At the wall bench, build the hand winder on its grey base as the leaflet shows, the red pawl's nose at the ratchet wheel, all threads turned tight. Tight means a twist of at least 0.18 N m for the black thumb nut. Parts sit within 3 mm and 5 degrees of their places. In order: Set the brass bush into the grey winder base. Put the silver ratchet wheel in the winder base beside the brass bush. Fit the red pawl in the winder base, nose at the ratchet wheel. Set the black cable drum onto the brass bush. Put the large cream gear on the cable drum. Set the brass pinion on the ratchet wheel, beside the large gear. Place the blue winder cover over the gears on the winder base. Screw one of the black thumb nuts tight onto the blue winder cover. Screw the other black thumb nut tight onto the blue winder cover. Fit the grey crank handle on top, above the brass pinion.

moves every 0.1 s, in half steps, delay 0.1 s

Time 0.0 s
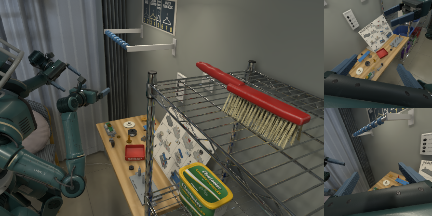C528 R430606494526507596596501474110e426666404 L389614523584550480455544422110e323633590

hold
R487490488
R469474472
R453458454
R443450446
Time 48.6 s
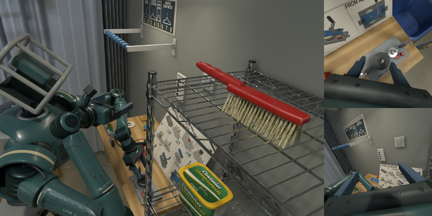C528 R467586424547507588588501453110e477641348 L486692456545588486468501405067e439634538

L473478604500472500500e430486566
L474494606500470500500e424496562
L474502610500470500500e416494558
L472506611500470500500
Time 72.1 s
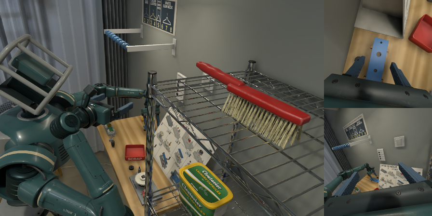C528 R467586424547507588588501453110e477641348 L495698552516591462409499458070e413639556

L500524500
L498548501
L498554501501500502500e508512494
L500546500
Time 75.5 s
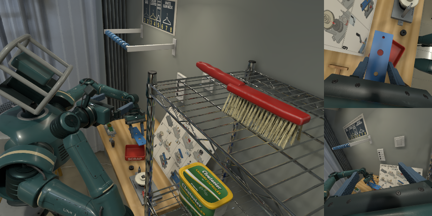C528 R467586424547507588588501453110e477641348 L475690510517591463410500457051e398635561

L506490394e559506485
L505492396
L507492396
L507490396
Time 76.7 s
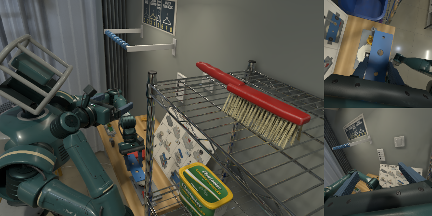C528 R467586424547507588588501453110e477641348 L478685441518591464410501457051e444637532

L501502465
L500500489
hold
hold
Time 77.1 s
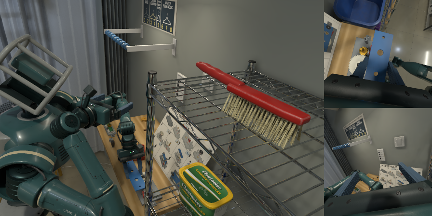C528 R467586424547507588588501453110e477641348 L478686435519591464410501457051e447638528

L525500514
L550502527499500503500
L558510530
L553520528500498500500
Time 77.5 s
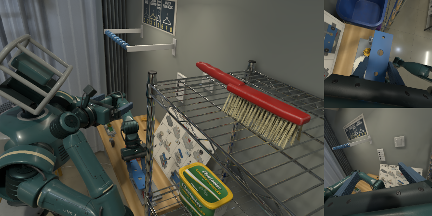C528 R467586424547507588588501453110e477641348 L485686438517591463410500457051e446639529

L533526517
L511528506
L501524502
L498520501
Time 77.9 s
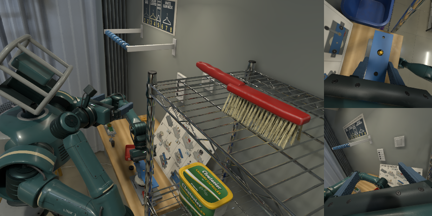C528 R467586424547507588588501453110e477641348 L491692441518591464410500456051e446641529

L500518500
L500518500e500502500
L500512500
hold
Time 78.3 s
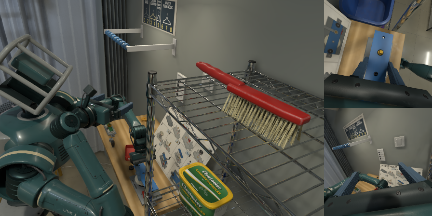C528 R467586424547507588588501453110e477641348 L491695441518591463410500457051e446642529

hold
L501510502
L501518502
L498514501
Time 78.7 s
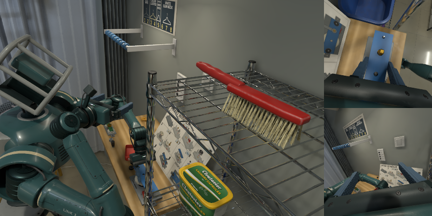C528 R467586424547507588588501453110e477641348 L491697441518591463410500457051e445643528

L496506500
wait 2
L498502501
hold
L498502501500500500510
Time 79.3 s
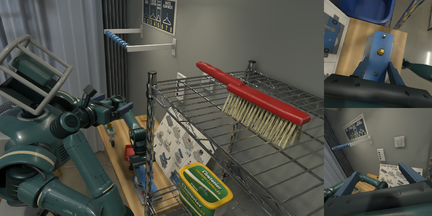C528 R467586424547507588588501453110e477641348 L490698441518591463410500456051e445644528

hold
hold
hold
L500494500
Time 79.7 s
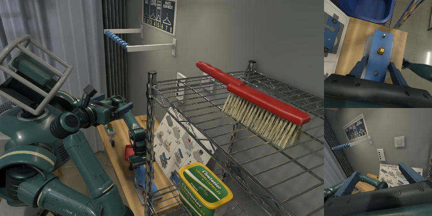C528 R467586425547507588588501453110e477641348 L490698441518591463410500456061e445644529

L499468503
L499444513500494500500
L495452550500480500500
L492476590499466498500
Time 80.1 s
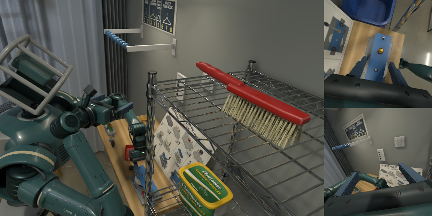C528 R467586424547507588588501453110e477641348 L490690446521591465413501450061e443640533

L491490610497460497500
L490496612497458499500
L490500612497458499500e421488565
L490502612499458498504
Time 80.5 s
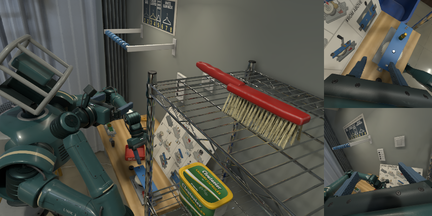C528 R467586424547507588588501453110e477641348 L488688470533590471433501426061e426638549

L488502613499458498500
L488502613499458498500
L491502614499456498500
L491504614499456498500
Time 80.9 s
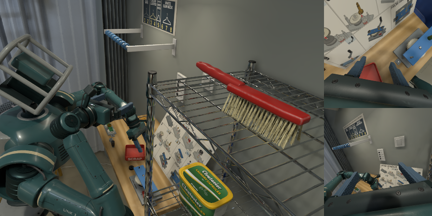C528 R467586424547507588588501453110e477641348 L486689495542589482461501408065e409637558

L491506616501458497500
L494506617500458496500
L498506616500458496500
L504506615501458497503
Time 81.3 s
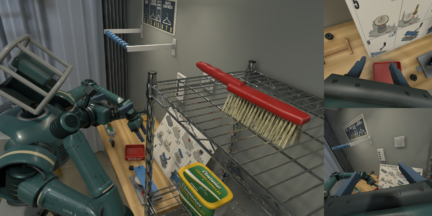C528 R467586425547507588588501453110e477641348 L485690520548587497492501400065e394635562

L515508615501456497500
L526510610501456497500e498496501
L544510603501458497500e523500497
L562510593501458497500e551504492
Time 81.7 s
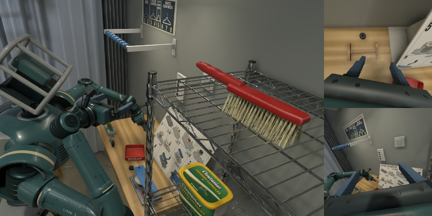C528 R467586424547507588588501453110e477641348 L489692541549587511521501402068e391635562

L575514584501458497500e567514485
L580514573501458497500e580516478
L565524553501468497500
L547532535501478497500
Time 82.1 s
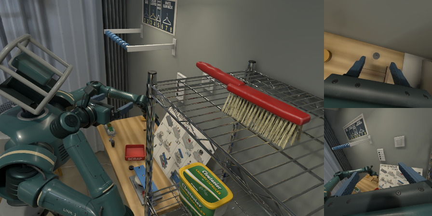C528 R467586424547507588588501453110e477641348 L507696560544586527551501414068e408638558

L524524516502488499500
hold
L501500497
hold
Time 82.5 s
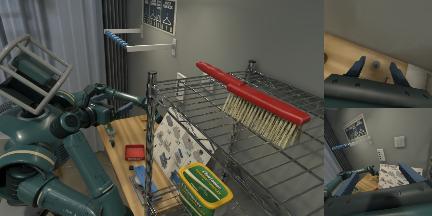C528 R467586424547507588588501453110e477641348 L510698562543585530556501417068e412639557

L500504500500500500474
L499524498
L499546498
L499552498
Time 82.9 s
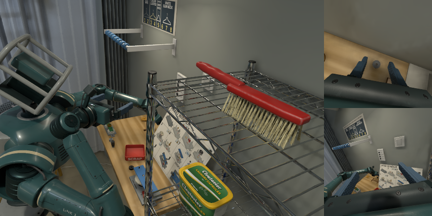C528 R467586424547507588588501453110e477641348 L510704562543585530556501417048e412641556

L499546498
L500526500
L498510501
hold
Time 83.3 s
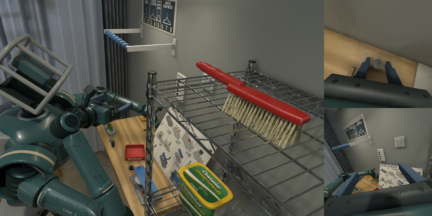C528 R467586424547507588588501453110e477641348 L509710562543585530556501417042e413644555

L500500500500502500460
L500500500500502500460
L500500500500500500464
hold
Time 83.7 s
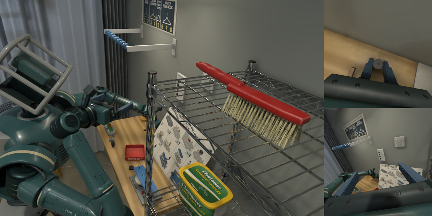C528 R467586424547507588588501453110e477641348 L509710562543585529555501416025e413644555

hold
hold
L500496500
L500478500
L500456500
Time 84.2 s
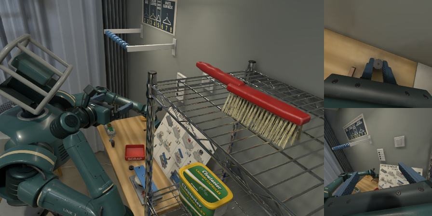C528 R467586425547507588588501453110e477641348 L509708562543585530555501417024e412643556

L500448500
L499454498
L500472500
hold
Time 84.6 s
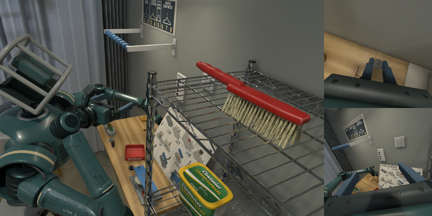C528 R467586424547507588588501453110e477641348 L509699562543585530555501417024e411640557

hold
hold
L480492473
L460484445
L446478427
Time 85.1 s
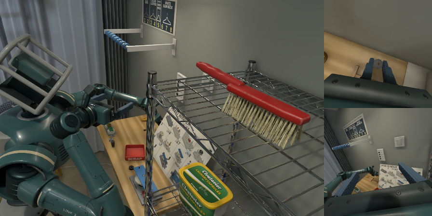C528 R467586425547507588588501453110e477641348 L508698559543585530555501417024e410640557

L440478417e470484512
L442480411
L446480405
L456482399
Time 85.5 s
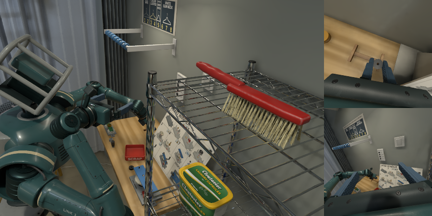C528 R467586424547507588588501453110e477641348 L495693542544585530555501417024e404637560

L466484397
L475486391
L481486391
L488486392e574504465
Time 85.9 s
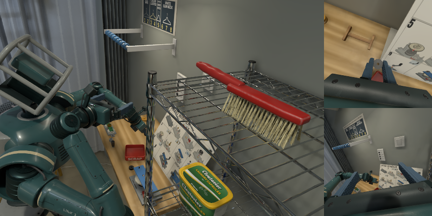C528 R467586425547507588588501453110e477641348 L487689520544585530555501417024e409638558

L492488391e583502455
L494490390
L496492391
L496492389
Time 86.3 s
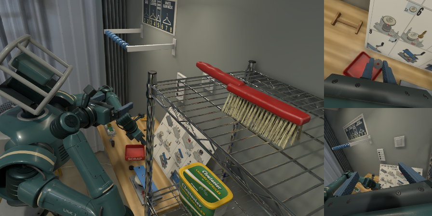C528 R467586424547507588588501453110e477641348 L484686493544584530556501417024e432641544

L496492389e584480416
L498494389e581452408
L498498395e570446407
L499520423500500500500e545476432
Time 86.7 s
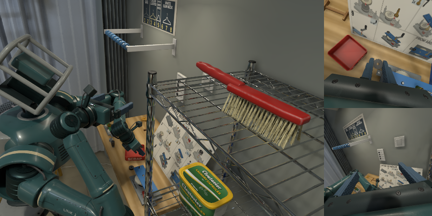C528 R467586425547507588588501453110e477641348 L484684470545584531556501417024e449633525

L500536459
L499530483
hold
hold
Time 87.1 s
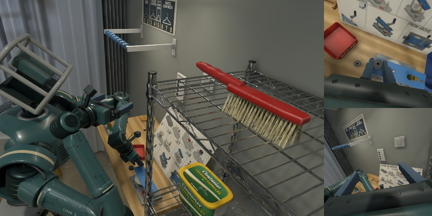C528 R467586425547507588588501453110e477641348 L483690461545584531556501417024e452635519

hold
L499502498499500503500
L498504494
L498506494
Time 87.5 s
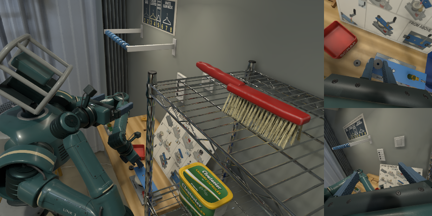C528 R467586425547507588588501453110e477641347 L483690461544585531556501417024e452635519

L499508498
L500510500
L500510500
L500508500
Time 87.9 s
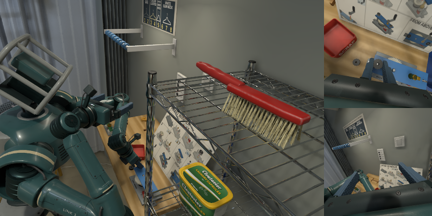C528 R467586425547507588588501453110e477641347 L483692460544585531556501417024e452636519

hold
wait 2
L500502500
L500504500500502500500
L500504500500516500500
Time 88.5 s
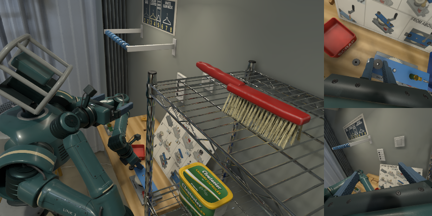C528 R467586424547507588588501453110e477641347 L483693460544585530555501417024e452637519

L500502500500536500500
L502502499500556500500
L502502499500572500500e464478565
L502500499499580498500
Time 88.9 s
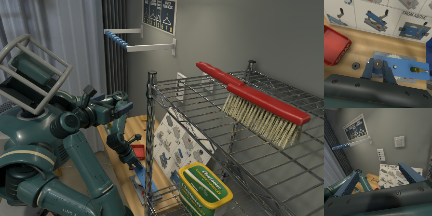C528 R467586424547507588588501453110e477641347 L483693460550585519533501406024e449635525

L502500499499582498500
L502498499500582500500e448476562
L502498499500580500500
L502498499499580498500
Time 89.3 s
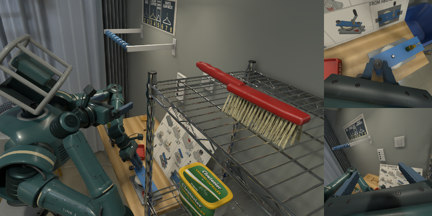C528 R467586424547507588588501453110e477641348 L483694459549585483466501406024e436630541

Re500500500 L502496499499578498500e465472530
L504496498499574498500e479462517
L504494498499566498500
L504494500499564498500
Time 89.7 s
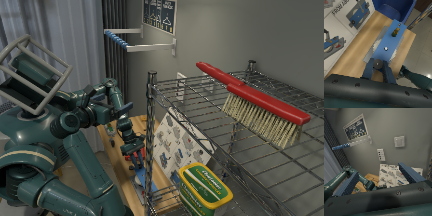C528 R467586425547507588588501453110e477641348 L482694459534586461424500435024e431625545

L504494500498564496500
L505494502498566496500
L505494502501572497500
L505496502500578496500
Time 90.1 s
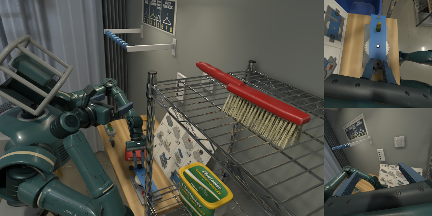C528 R467586424547507588588501453110e477641348 L481694458506586449401499487024e433629544

L505496502498578496500
L503496503498580496500
L503496503498580496500
L503496503498576496500
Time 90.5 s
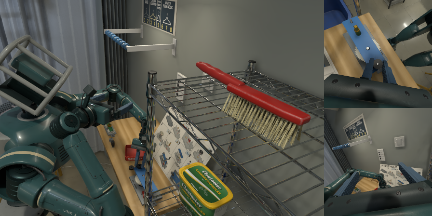C528 R467586424547507588588501453110e477641348 L481694459475585454411498545024e442634535

L505498502498562496500
L505498502498544496500
L505498502498522496500
hold
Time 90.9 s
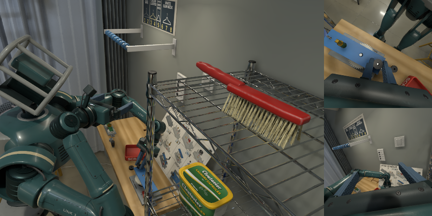C528 R467586424547507588588501453110e477641348 L480694459459585467435498576024e447635527

hold
L506498500497500499512
hold
L503498501
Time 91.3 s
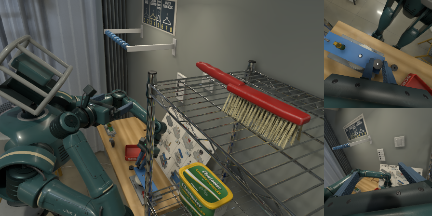C528 R467586424547507588588501453110e477641348 L481694459458585468437498578031e448635526

L500498500499500498500
L500498500501496497500
L502500499506480493500e490484517
L503500501511460491500
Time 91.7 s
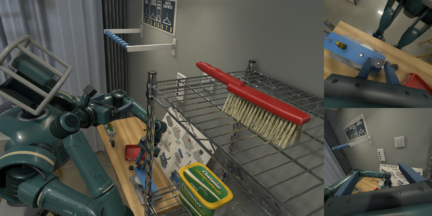C528 R467586424547507588588501453110e477641348 L481693459461586467435499576036e447633528

L504498498519438488500
L504500498524420486500
L504502498530414488500
L502502499532412493500
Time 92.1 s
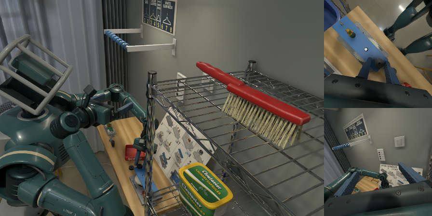C528 R467586425547507588588501453110e477641348 L482694459483593467410499543036e443628534

L502502499532412500500e515446472
L500502500530412505500
L498504501530412509500
L498504501527410513500
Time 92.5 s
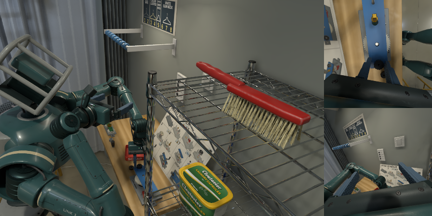C528 R467586424547507588588501453110e477641348 L482694459503599487402500479036e445617529

L501502502515408511500
L500500500505404507500e506484482
L498500501501402502500
L500500500500402500500
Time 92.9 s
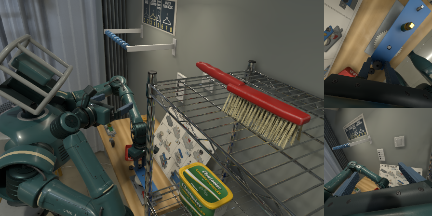C528 R467586424547507588588501453110e477641348 L482695460500600501439501421036e449613522

L499500498498404501500
L500500500499402503500
L500500500499402503500e501484491
L500500500501404502500
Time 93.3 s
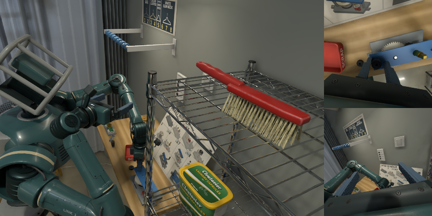C528 R467586424547507588588501453110e477641348 L482695460500600501507501400036e449611521

L499500498501404502500
L500500500500404500500
L500500500498402501500
L499498498499404503500
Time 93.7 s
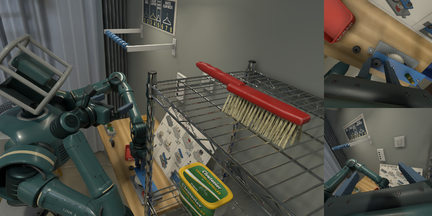C528 R467586424547507588588501453110e477641348 L482695460500600501578501437036e449607519

L500498500501404502500
L502500499500412500500
L500500500500448500500
L500500500
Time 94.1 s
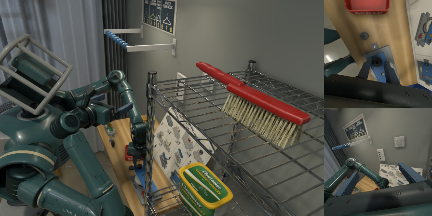C528 R467586424547507588588501453110e477641348 L482695460500600501600500498036e448604517

hold
hold
L500500500498472501500e500492494
L500500500498450501464
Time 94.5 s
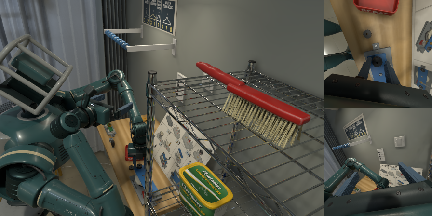C528 R467586424547507588588501453110e477641348 L482695460500600501600500504036e448603516

L500500500500464500500
hold
L503500501500498500500
L503500501500508500500
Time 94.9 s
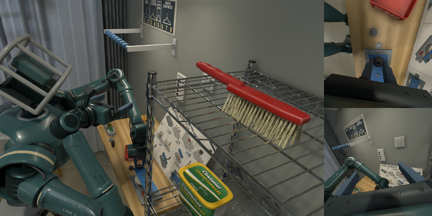C528 R467586424547507588588501453110e477641348 L482695460500600501597500526025e448602516

L503500501499546498500
L503500501501588497500
L504500500501610497500
L505500502501612497500
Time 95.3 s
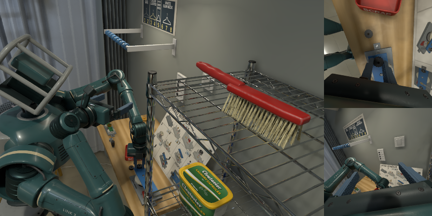C528 R467586424547507588588501453110e477641348 L482695460500600501600501493025e448604517

L507500501500612496500
L509500501498614496500e499512509
L511500500498614496500
L513500499498614494500
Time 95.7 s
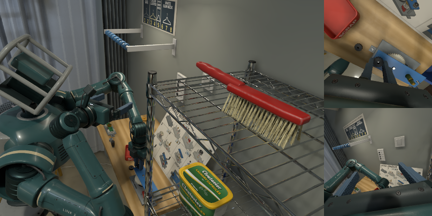C528 R466586425547507588588501453110e477641348 L481695460498600502553503415025e449609520

L513500499498614494500
L514500497498614494500
L513500495495614493500e499510507
L514500492493614494500
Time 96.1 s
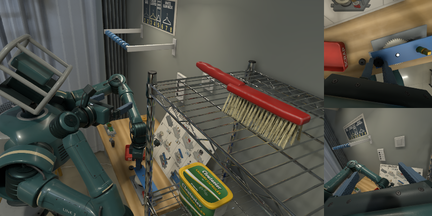C528 R466586425547507588588501453110e477641348 L481695461498600503473503404025e449612521

L514500492496614495500
L513500490496614495500
L511500489494614496500
L510500487494614496500e501508502
